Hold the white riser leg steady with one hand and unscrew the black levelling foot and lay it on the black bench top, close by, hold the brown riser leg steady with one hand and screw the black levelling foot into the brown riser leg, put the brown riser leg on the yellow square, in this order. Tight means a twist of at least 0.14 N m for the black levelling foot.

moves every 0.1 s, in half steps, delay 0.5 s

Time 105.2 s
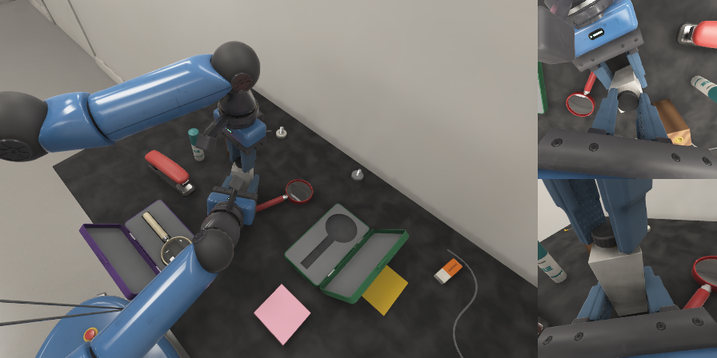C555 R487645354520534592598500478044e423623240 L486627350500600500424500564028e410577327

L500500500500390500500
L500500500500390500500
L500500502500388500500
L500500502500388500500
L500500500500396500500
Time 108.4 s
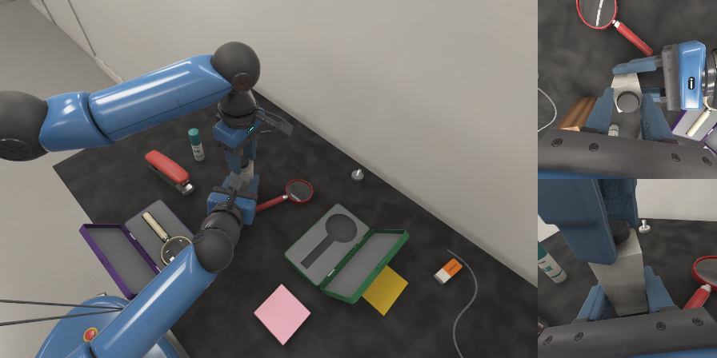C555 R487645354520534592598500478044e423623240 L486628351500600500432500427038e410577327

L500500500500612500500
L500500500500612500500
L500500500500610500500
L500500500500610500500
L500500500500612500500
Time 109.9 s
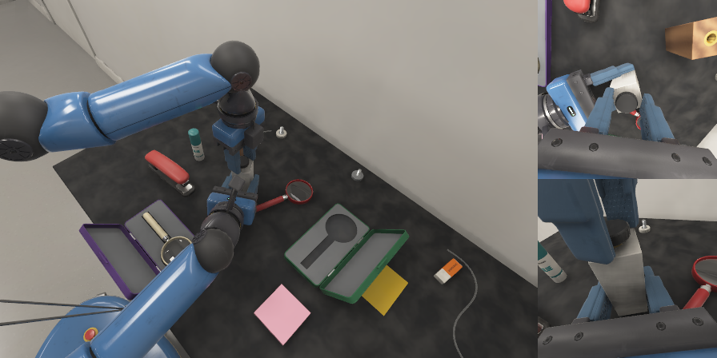C555 R487645354520534592598500478044e423623240 L486627351500600500570500571038e410577327

L502500500500610500500
L502500500500610500500
L500500500500586500462
L500500500500542500500
hold
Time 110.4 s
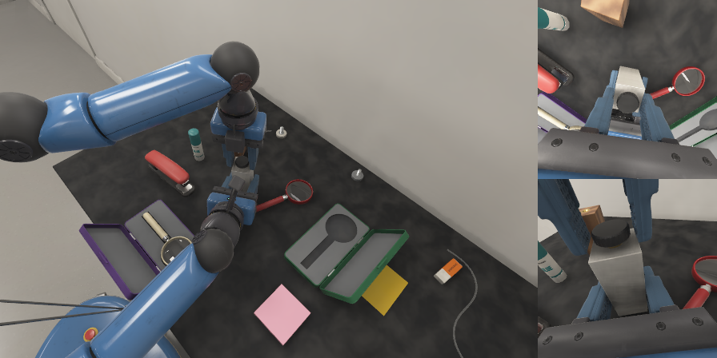C555 R487645354520534592598500478044e423623240 L486628351500600500596500473038e410578327

hold
hold
hold
hold
hold
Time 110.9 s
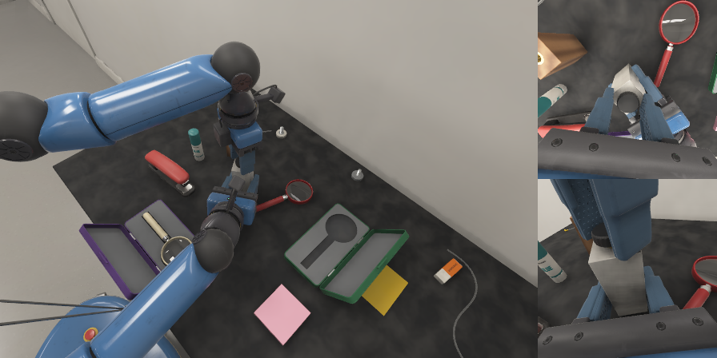C555 R487645354520534592598500478044e423623240 L486628351500600500546500411038e410577327

L500498500500474500500
L500498500500430500500
L500498500500400500500
L500498500500390500500
L500498500500388500500
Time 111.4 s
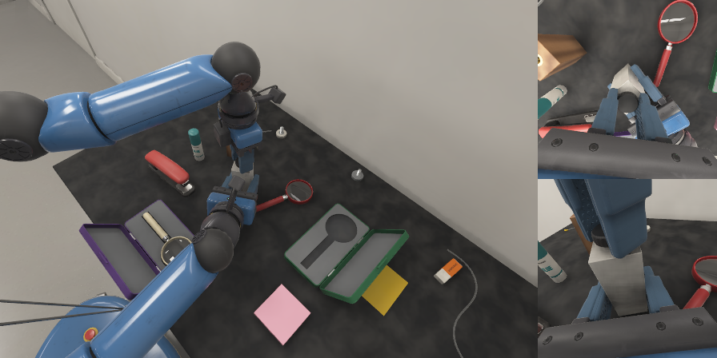C555 R487645354520534592598500478044e423623240 L486628350500600500546500411028e410577327

L500498500500388500500
L500498500500388500500
L500498500500388500500
L500498500500390500500
L500498500500390500500
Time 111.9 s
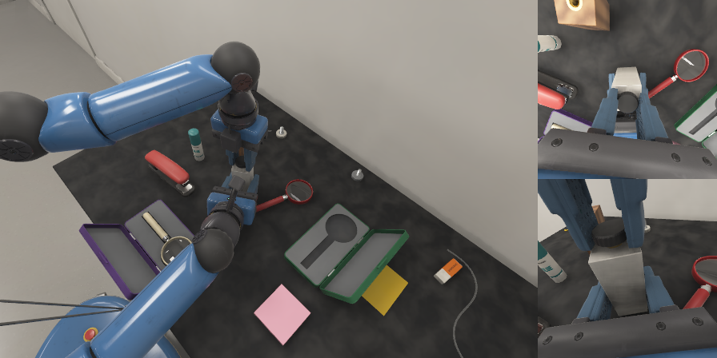C555 R487645354520534592598500478044e423623240 L486628351500600500595500468028e410577327

L500498500500388500500
L500498502500388500500
L500498502500390500500
L500498502500388500500
L500498502500388500500
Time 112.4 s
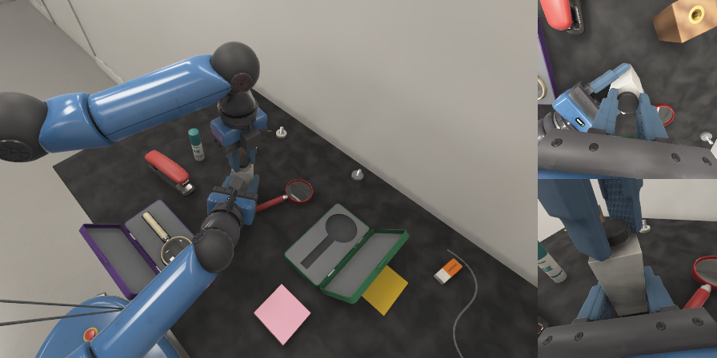C555 R487645354520534592598500478044e423623240 L486628351500600500574500567028e410578327

L500498502500388500500
L500498502500388500500
L500498502500388500500
L500498502500388500500
L500498502500390500500
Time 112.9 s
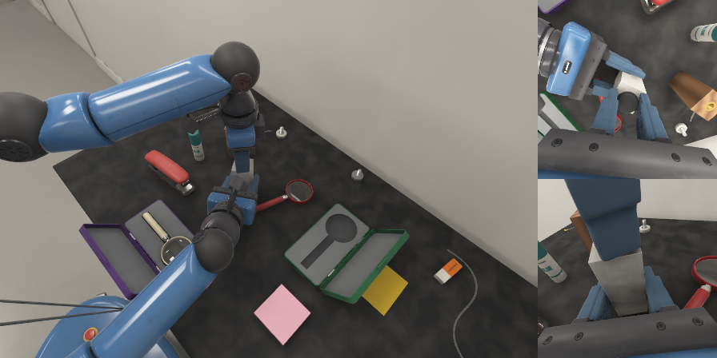C555 R487645354520534592598500478044e423623240 L486627350500600500477500597028e410578327

L500498502500388500500
L500498502500388500500
L500498502500388500500
L500498502502390500500
L500498502502388500500
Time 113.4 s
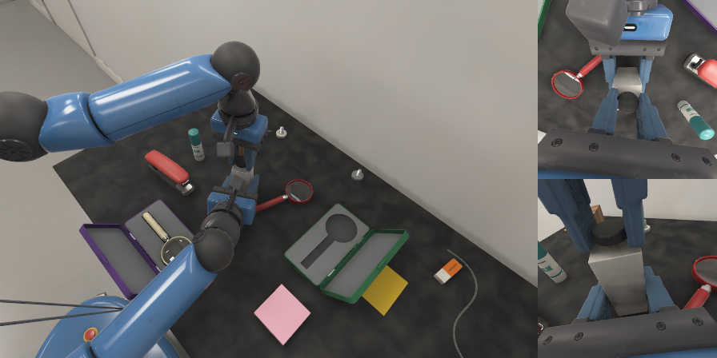C555 R487645354520534592598500479044e423623240 L486627350500600500404500528028e410577327

L500498502500388500500
L498498502500390500500
L498498502500388500500
L498498500500414500500
L500498500500460500500
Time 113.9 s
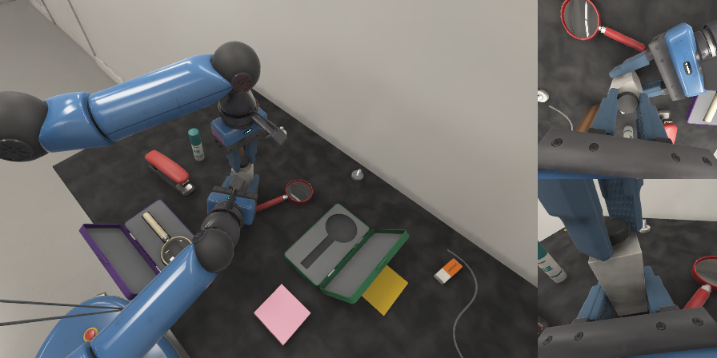C555 R487645354520534592598500479044e423623240 L486627350500600500429500430028e410577327

hold
L500498500500498500500
hold
hold
L498498502500500500515
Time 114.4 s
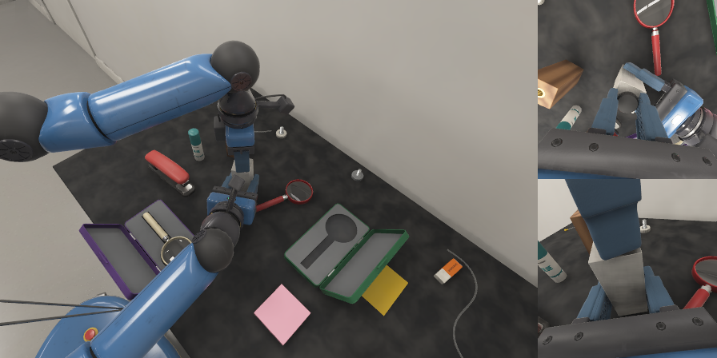C555 R487645354520534592598500479044e423623240 L486627351500600500512500401028e410578327

L498498502500500500510
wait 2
L500500500
hold
L500500498500526500500
L500500498500572500500
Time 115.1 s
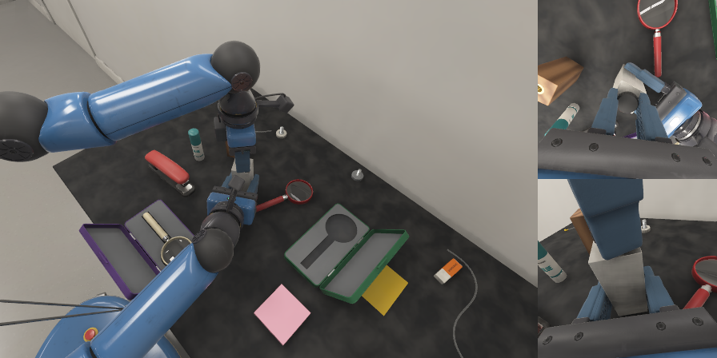C555 R487645354520534592598500478044e423623240 L486627351500600500514500401028e410577327

L500500500500602500500
L500500500500610500500
L500500500500610500500
L500500500500610500500
L500500500500612500500
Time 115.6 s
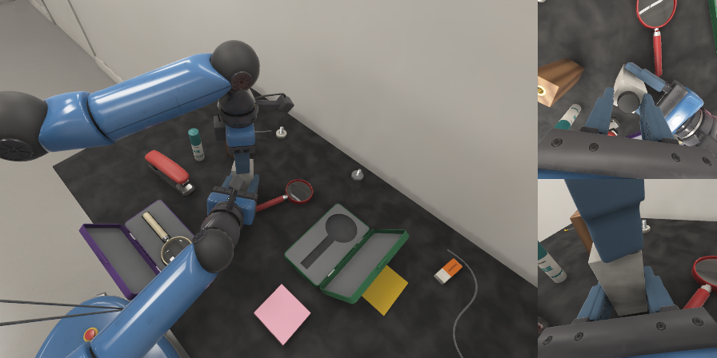C555 R487645354520534592598500478044e423623240 L486627351500600500506500400038e410577327

L500500500500612500500
L500500500500612500500
L500500500500610500500
L500500500500610500500
L500500500500612500500
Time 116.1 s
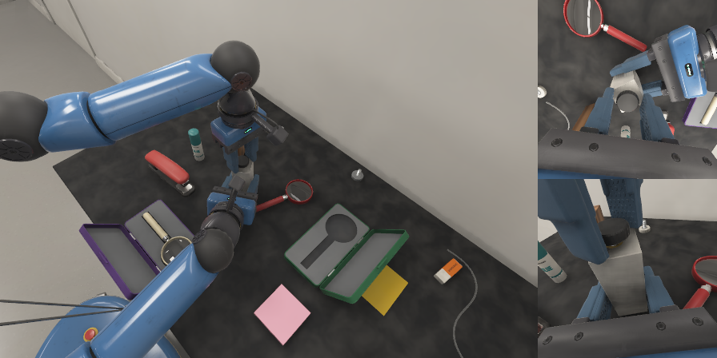C555 R487645354520534592598500478044e423623240 L486627351500600500418500442038e410577327

L500498500500612500500
L500498500500612500500
L502500500500610500500
L502500500500610500500
L500500500500610500500
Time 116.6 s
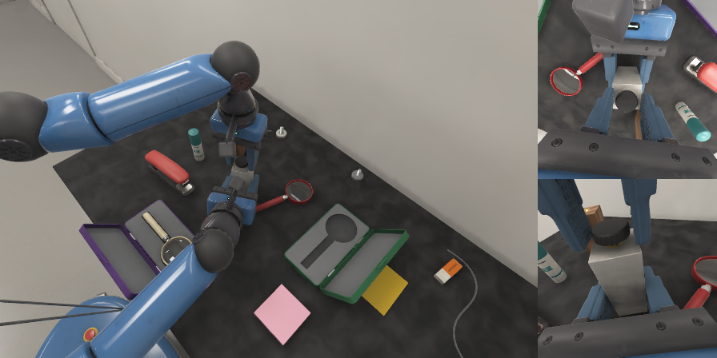C555 R487645354520534592598500478044e423623240 L486627351500600500410500543038e410578327

L500500500500610500500
L500500500500612500500
L500500500500612500500
L500500498500610500500
L500498498500610500500
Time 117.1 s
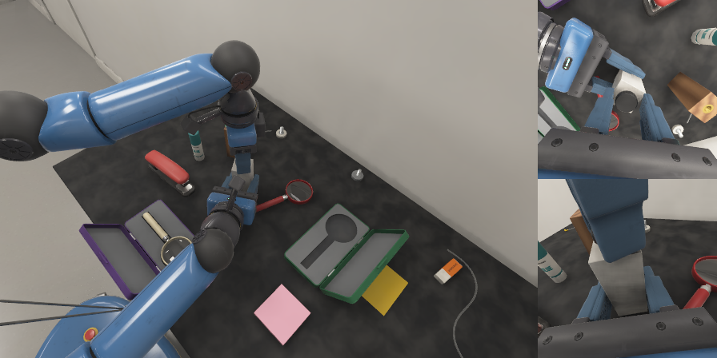C555 R487645354520534592598500478044e423623240 L486627351500600500494500600038e410577327

L500498500500612500500
L500500500500612500500
L500500500500610500500
L500500500500610498500
L500500500500612498500
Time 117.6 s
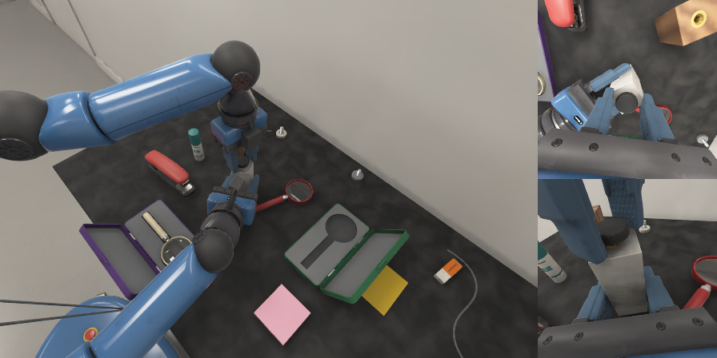C555 R487645354520534592598500478044e423623240 L486627351500600500584500554038e410577327

L500500500500612500500
L500500500500586500462
L500500500500540500500
L500500500
hold
